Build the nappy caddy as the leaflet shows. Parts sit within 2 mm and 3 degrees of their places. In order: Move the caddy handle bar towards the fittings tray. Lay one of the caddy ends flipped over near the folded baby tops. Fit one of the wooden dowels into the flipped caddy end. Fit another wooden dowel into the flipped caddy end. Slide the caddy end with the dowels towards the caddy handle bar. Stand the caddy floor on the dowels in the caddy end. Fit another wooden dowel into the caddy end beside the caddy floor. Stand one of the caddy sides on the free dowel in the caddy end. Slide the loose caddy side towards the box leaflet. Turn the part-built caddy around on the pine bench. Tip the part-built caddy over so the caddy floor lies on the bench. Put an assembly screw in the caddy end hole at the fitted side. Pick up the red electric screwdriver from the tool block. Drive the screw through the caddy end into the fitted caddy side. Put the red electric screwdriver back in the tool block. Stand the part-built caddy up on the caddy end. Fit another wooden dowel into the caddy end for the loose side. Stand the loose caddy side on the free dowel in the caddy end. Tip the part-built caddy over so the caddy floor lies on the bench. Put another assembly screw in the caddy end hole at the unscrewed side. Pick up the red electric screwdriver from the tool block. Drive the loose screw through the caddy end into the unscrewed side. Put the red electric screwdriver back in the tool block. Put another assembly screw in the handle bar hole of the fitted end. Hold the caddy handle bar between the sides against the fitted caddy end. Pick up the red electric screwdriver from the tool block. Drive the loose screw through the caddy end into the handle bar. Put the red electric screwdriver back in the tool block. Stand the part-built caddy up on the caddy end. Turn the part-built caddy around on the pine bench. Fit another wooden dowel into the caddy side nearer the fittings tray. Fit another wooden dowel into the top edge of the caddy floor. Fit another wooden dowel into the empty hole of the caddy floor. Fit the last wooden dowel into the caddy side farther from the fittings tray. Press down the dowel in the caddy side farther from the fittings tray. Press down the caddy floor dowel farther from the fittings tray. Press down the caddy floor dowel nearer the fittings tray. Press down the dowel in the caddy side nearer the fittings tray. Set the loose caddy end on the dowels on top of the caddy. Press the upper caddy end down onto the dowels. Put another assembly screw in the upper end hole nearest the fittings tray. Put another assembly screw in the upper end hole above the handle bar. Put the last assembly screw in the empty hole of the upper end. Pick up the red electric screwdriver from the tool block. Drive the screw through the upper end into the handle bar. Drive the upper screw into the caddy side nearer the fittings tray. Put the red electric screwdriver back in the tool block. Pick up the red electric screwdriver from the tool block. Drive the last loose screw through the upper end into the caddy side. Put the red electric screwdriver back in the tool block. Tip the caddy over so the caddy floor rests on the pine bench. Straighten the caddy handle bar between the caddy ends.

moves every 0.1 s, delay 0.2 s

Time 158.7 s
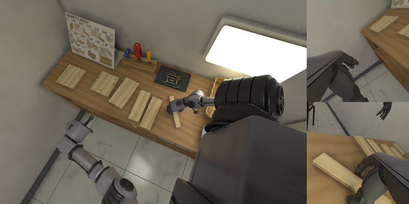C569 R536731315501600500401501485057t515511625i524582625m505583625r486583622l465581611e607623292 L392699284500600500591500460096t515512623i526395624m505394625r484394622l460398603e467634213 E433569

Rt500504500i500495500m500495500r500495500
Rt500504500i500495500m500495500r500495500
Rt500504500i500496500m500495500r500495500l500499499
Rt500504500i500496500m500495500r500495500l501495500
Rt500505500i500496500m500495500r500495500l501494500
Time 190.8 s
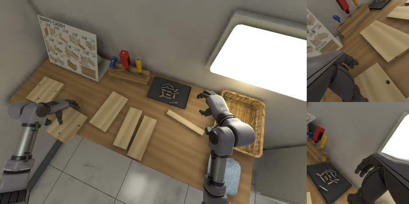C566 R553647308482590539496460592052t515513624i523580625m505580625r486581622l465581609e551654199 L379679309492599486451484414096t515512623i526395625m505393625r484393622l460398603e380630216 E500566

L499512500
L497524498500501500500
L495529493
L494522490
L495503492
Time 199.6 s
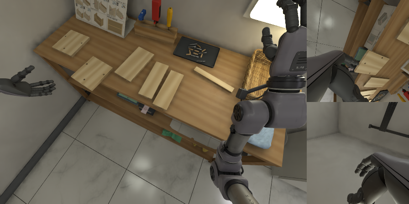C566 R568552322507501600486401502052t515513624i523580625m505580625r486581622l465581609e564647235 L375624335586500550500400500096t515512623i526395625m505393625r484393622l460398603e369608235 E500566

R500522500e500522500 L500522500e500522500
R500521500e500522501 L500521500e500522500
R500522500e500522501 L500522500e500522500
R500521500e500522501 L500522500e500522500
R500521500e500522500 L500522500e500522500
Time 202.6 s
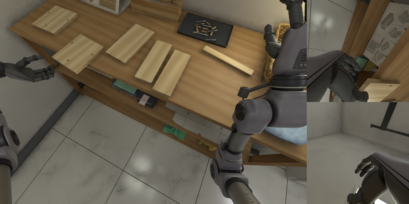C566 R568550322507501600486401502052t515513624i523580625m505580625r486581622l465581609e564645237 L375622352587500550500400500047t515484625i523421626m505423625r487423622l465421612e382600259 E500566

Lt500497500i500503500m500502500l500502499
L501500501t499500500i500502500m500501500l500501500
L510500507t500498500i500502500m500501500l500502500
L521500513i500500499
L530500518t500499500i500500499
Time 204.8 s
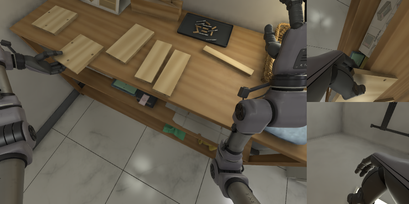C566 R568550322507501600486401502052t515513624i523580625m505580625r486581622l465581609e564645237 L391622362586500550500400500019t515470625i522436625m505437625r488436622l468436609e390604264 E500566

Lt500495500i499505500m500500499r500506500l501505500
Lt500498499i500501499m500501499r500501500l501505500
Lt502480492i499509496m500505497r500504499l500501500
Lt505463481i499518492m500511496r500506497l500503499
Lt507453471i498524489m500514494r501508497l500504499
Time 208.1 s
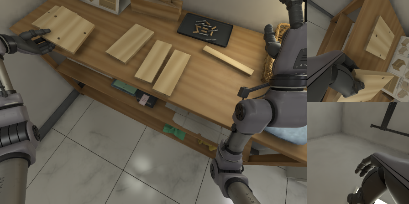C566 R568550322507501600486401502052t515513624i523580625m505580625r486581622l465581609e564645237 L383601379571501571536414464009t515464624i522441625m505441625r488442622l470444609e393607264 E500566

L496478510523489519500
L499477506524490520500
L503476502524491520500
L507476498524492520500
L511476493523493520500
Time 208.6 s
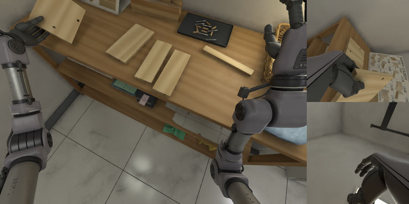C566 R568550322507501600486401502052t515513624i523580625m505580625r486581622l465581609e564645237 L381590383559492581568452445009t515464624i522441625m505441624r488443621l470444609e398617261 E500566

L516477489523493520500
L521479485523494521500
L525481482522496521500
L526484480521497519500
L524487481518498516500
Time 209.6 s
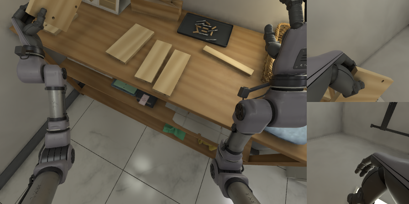C566 R568550322507501600486401502052t515513624i523580625m505580625r486581622l465581609e564645237 L401574368558475577580535451008t516464624i522440625m505441624r488443621l470444609e410634250 E500566

L521499485510500510500
L522498485510500510500
L525500482511500511500
L530501478512501513500t505457474m500513494l500502500
L537504473513502516500
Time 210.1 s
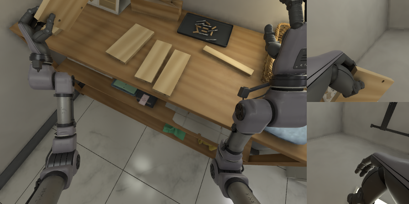C566 R568550322507501600486401502052t515513624i523580625m505580625r486581622l465581609e564645237 L412573359563474574571557460008t516464624i522440625m505441624r488443621l470444609e414638246 E500566

L544508468515502519500
L550513464516503520500l500503499
L551515462516504520500
L549518463514505519500
L549521463513506519500
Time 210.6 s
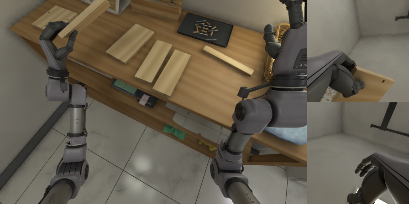C566 R568550322507501600486401502052t515513624i523580625m505580625r486581622l465581609e564645237 L435578342573478565547585476008t516464624i522440625m505441624r488443621l470445609e421645236 E500566

L548524463512506519500
L547526463512507518500
L543526465511507517500
L538526468509507515500
L531522473507506513500t504458475i498526487
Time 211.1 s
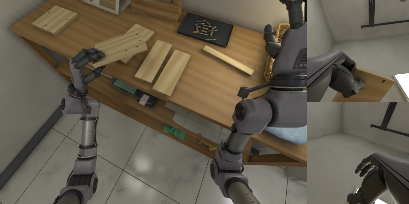C566 R568550322507501600486401502052t515513624i523580625m505580625r486581622l465581609e564645237 L459591322584491554516598492008t516464624i522439625m505441625r488443621l470445609e429651225 E500566

L524518479505505510500
L514511488503504506500
L505505495
L501501500
hold
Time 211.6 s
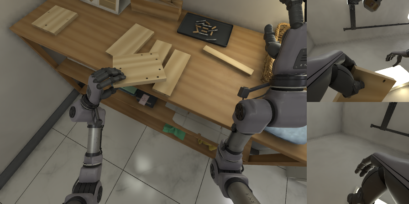C566 R568550322507501600486401502052t515513624i523580625m505580625r486581622l465581609e564645237 L470599312588500548501600499008t516463624i522439626m505441625r488443621l470445609e432652220 E500566

hold
L500499500501500500500
B500499499
B495493490
Lt503458475i498527487r500504499 B486482474
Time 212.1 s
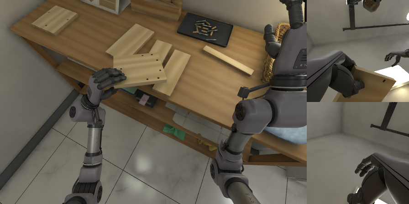C566 R568550322507501600486401502052t515513624i523580625m505580625r486581622l465581609e564645237 L470599312588500547500600500008t516463624i522439626m505441625r488443621l470445609e432652220 E500566

B475470456
B467461442
B463457435
B463457435
Lt503459476r500505498 B466461440
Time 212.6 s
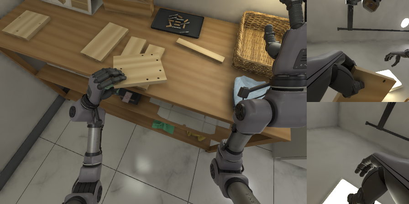C566 R568550321507501600486401502052t515513624i523580625m505580625r486581622l465581609e564645237 L470599312588500547500600500008t516463624i522439626m505441625r488443622l470445609e432652220 E500566

B473469452
B483480470
B494492488
hold
hold
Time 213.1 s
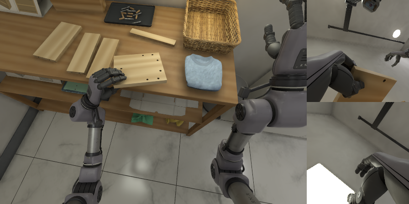C566 R568550321506501600485401502052t515513624i523580625m505580625r486581622l465581609e564645237 L470599312588500548501600499008t516463624i522439626m505441625r488443622l470445609e432652220 E500566

hold
hold
hold
hold
hold
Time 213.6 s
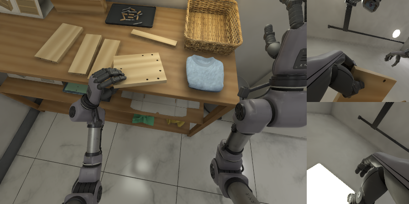C566 R568550321507501600486401502052t515513624i523580625m505580625r486581622l465581609e564645237 L470599312588500547500600500008t516463624i522439626m505441625r488443622l470445609e432652220 E500566

Lt502459476
hold
hold
L500510500
L499523501
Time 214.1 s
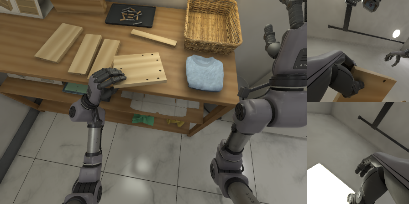C566 R568550322507501600486401502052t515513624i523580625m505580625r486581622l465581609e564645237 L470599312588500548500600500008t516464624i522439626m505441625r488443622l470445609e432652220 E500566

L499531500
L500527499
L501518499501500500500
hold
hold
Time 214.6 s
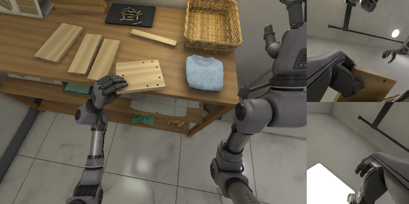C566 R568550321507501600486401502052t515513624i523580625m505580625r486581622l465581609e564645237 L470611312588500548500600500008t516464624i522439626m505441625r488443622l470445609e434653217 E500566

L499499501
hold
L500504501500501499500
L500511501501503499500t501459477m500514493
L500517501501504500500
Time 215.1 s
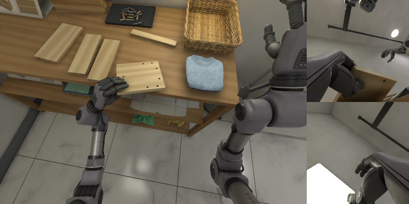C566 R568550322507501600486401502052t515513624i523580625m505580625r486581622l465581609e564645237 L470612312588500547500600500008t516464624i522439626m505441625r488443622l470445609e434653217 E500566

L500518501501504500500
L499517501500504500500
L499515501500504499500
L500510500500503500500
Lt504457475i498523488
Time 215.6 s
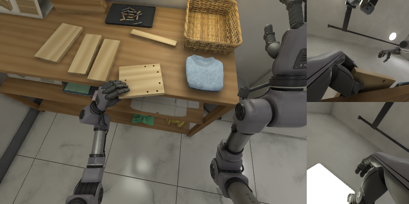C566 R568550322507501600486401502052t515513624i523580625m505580625r486581622l465581609e564645237 L470621312591499541500600501009t513465624i521441625m505442625r488442622l470443609e433652219 E500566

hold
hold
Lt503470487i499515494m500508496r500504499l500503499
Lt500492498i500504499m500502499r500501500l500501500
Lt500501500i500499500m500499500r500499500l500499500
hold
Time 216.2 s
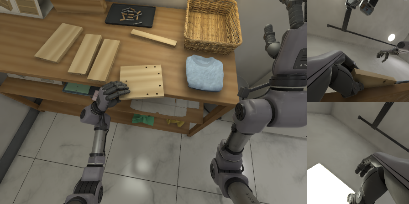C566 R568550322507501600486401502052t515513624i523580625m505580625r486581622l465581609e564645237 L470622312592500540500600501009t513466624i521442625m505442625r488441622l470442609e433652219 E500566

Lt499500500i500499500m500499500r500499500l500499500
Lt500500499i500499500m500499500r500499500l500499500
Lt500502499i500497500m500496500r500496500l499496500
Lt501507499i501492500m500493500r499493499l498491500
Lt502511499i501489500m500490500r499490499l498490500
Lt502510500i501489500m500490500r499490500l498490500
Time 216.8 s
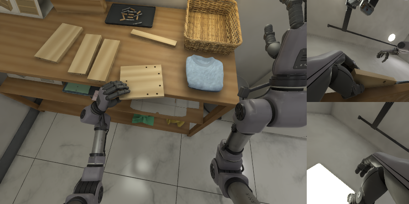C566 R568550322507501600486401502052t515513624i523580625m505580625r486581622l465581609e564645237 L470622312592500540500600501016t513469624i522439625m505438625r488438622l469439610e433652219 E500566

Lt501505500i501494500m500494500
Li500498500r500497500
hold
hold
hold
L488501495
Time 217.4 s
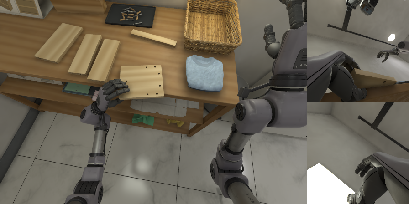C566 R568550322507501600486401502052t515513624i523580625m505580625r486581622l465581609e564645237 L470622312592500540500600501037t515479624i523427625m505427625r487427621l467427610e433652219 E500566

L475501490
L466501486
L466500485
L472501488
L480500491500500500500
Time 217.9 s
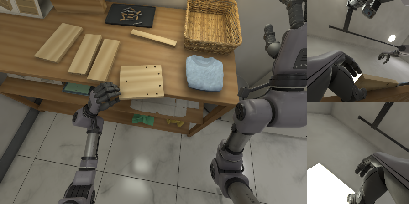C566 R568550322507501600486401502052t515513624i523580625m505580625r486581622l465581609e564645237 L458622308592500540500600500037t515479624i523427625m505427625r487427621l467427610e423652214 E500566

L490500496
hold
L500500500
hold
R500500502499500500500
R500502514494501501500 L500499498
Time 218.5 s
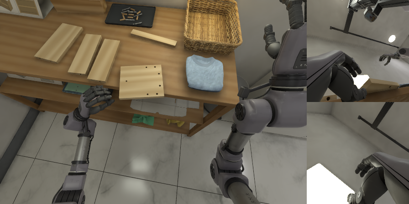C566 R568550322507501600486401502052t515513624i523580625m505580625r486581622l465581609e564645236 L452622305592500540500600501037t515479624i523427625m505427625r487427621l467427610e418651212 E500566

R499504529488503503500 L500498496
R499506541481504505500 L500496493
R499508546476504506500 L499494492
R500510546473505506500 L500493489
R500510544471506506500 L501493487
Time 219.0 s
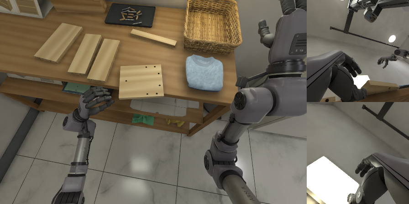C566 R569553334510521597492403522052t515513624i523580625m505580625r486581622l465581609e555637252 L452621303592500540500600500037t515479624i523427625m505427625r487427621l467427610e417651209 E500566

R500511541470506507500 L500493486
R499511537469506507500 L499492486
R500511531470506507500 L500492487
R500511526471506506500 L501492487
R501511521471506506500 L500493488
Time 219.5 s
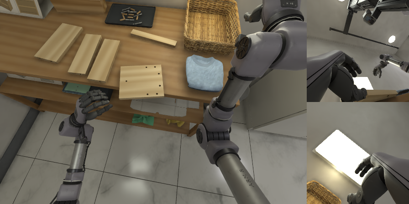C566 R569560354512567573507426567052t515513624i523580625m505580625r486581622l465581609e548616272 L452617297592500540500600500037t515479624i523427625m505427625r487427621l467427610e414650202 E500566

R501511516473505506500 L500494489
R501511511474505506500 L500495490
R502511508474505506500 L500495491
R502510503476505505500 L500496492
R501509500479504505500 L500496494
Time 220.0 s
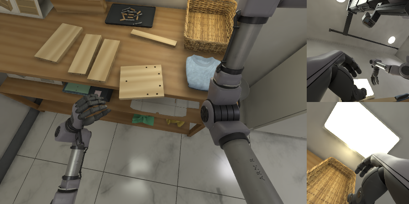C566 R569568362507595532521467592052t515513624i523580625m505580625r486581622l465581609e549595283 L452614291592500540500600500037t515479624i523427625m505427625r487427621l467427610e411649197 E500566

R500508497483503504500 L500497494
R500506496487503503500 L500497495
R500504497
R500501499498500500500
hold
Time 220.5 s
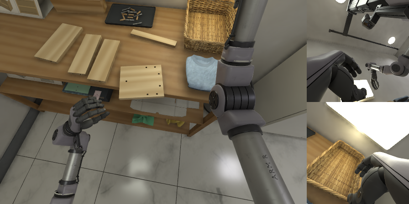C566 R569572360500600500528500596052t515513624i523580625m505580625r486581622l465581609e550584286 L452612288592500540500600500037t515479624i523427625m505427625r487427621l467427610e410648194 E500566

hold
B501500501
B508502509
R500500500 B521506524
B536510542
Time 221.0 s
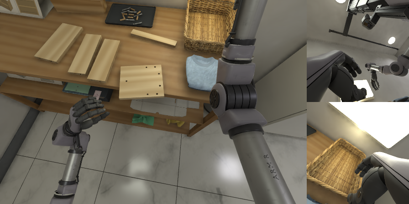C566 R569572360500600500528500596052t515513624i523580625m505580625r486581622l465581609e550584286 L452612288592500540500600500037t515479624i523427625m505427625r487427621l467427610e409648195 E500566

B548514557
B556517566
B559518569
B558518568
B551515560
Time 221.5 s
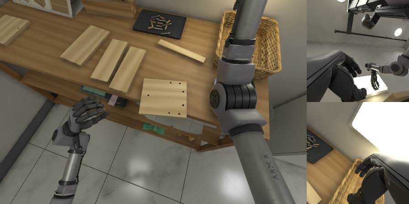C566 R569572360500600500528500596052t515513624i523580625m505580625r486581622l465581609e550584285 L452612288592500540500600500037t515479624i523427625m505427625r487427621l467427610e409648194 E500566

B541512549
B528508533
B513504516
hold
hold
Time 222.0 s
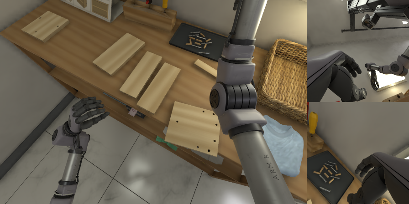C566 R569572360500600500528500596052t515513624i523580625m505580625r486581622l465581609e550584285 L452612288592500540500600501037t515479624i523427625m505427625r487427621l467427610e410649194 E500566

hold
hold
hold
hold
hold
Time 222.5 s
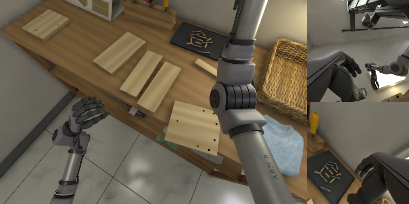C566 R569572360500600500528500596052t515513624i523580625m505580625r486581622l465581609e550584285 L452612288592500540500600501037t515479624i523427625m505427625r487427621l467427610e410649194 E500566

hold
Rt500498501i500503501m500496499r500499500
Rt500491501i501511502m500480489r501488496l501495500
Rt500482500i502519500m500466470r502469481l505477494
Rt500478498i502520498m500469460r503461456l508460476
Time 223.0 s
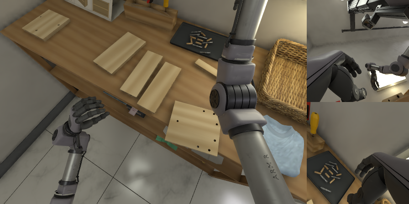C566 R569572360500600500528500596054t515510625i524584626m505574623r486578621l465580609e550584285 L452612288592500540500600500037t515479624i523427625m505427625r487427621l467427610e410648194 E500566

Rt500483498i501514498m500483462r501472451l507463455
Rm500496478r500490464l503480460
Rm500499490r500501487
Rm500500496r500501495l500500493
Rt500501500i499496501r500500498l500501495 L500499501500499500500
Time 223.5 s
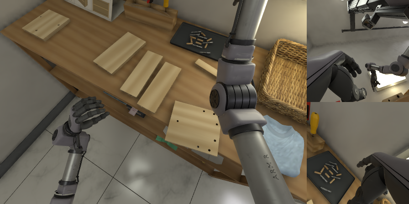C566 R569572360500600500528500596071t515488623i526605625m505544576r489540568l473537564e550584286 L452612288592500540500600500037t515479624i523427625m505427625r487427621l467427610e410648194 E500566

R500502501t500504501i499492501 L496491508500494500500
R500504502t500507501i499490501 L491482518501487499500
R499505503t500510501i499490500 L485474527500480499500
R499506504t500511500i499490496 L482470531500475500500
R500508505t500511497i499489492 L479470532498473500500
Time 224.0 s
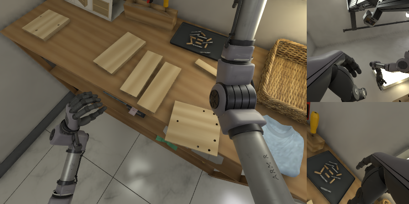C566 R569573360500600500528500596058t515495624i525594626m505544574r489540566l473538559e550585285 L449606295584499554501600501037t515479624i523427625m505427625r487427621l467427610e408648195 E500566

R500509505t500511491i499490487 L478472531497474500500
R500510506t500511487i499490487 L478477528496476500500
R499511507t500510487i499491492 L479480526495478501500
R499513507t500510491i499490496 L482485520495482501500
R499513506t500510496i499490499 L485489516496485501500
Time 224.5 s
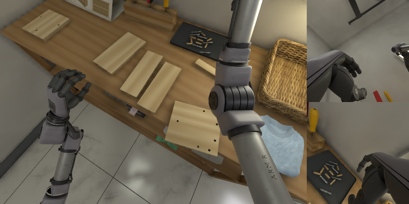C566 R569578363500600500528500596031t515513612i524576610m505544574r489540566l473538559e550587285 L437593311555504584500600495037t515479624i523427625m505427625r487427621l467427610e404647198 E500566

R500514507t500510499i499489500 L489493512496488501500
R500513507t500510500i499495500 L492495510497491501500
R500513507t500509500i499495500 L492495508497492501500
R499513507t501501499i500495498m500500499 L492496508497492500500
R499513507t500494500i500499500m500499500 L492497508496493500500
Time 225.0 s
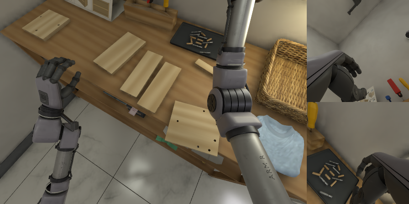C566 R569585367500600500528500596011t515528609i522564610m505544574r489540566l473538559e550589284 L431589318537511592500599488037t515479624i523427625m505427625r487427621l467427610e405647202 E500566

R500514507t500496500i500499500m500500501 L492498507496493501500
R500513507t500502500m500500501 L492497507496493502500
R500513507 L493498507496494501500
R500512507t500505500 L493498507496494501500
R500512506t500507498i499493497m500500499r500500499 L493499507496494501500
